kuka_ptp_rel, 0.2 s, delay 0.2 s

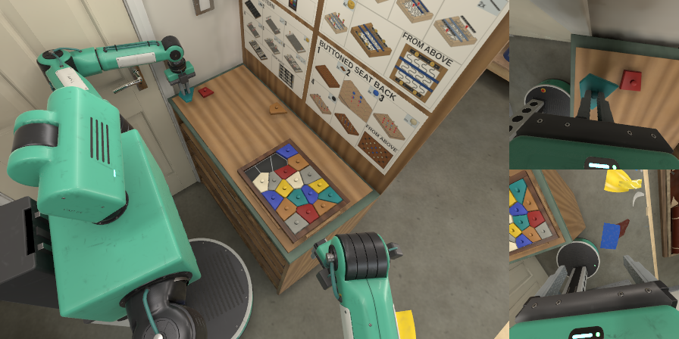R joints 93 66 -70 131 -74 106 -112, 402 -287 298, 0 0 -100, 0 -100 0, 110. L joints 99 108 -109 109 84 -81 97, 335 647 93, 1 0 -100, 100 9 1, 13. Torso joints 663. Base. Camera 215 -320 965, 21 47 -86, 90 -44 -2

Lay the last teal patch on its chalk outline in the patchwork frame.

R: PTP_REL {A1 0.02, A2 0.03, A3 0.02, A4 0.07, A5 0.03, A6 0.00, A7 0.04}
L: PTP_REL {A1 -1.64, A2 -4.61, A3 0.50, A4 3.82, A5 -0.55, A6 0.73, A7 -8.54}
L: GRIP(0.0)
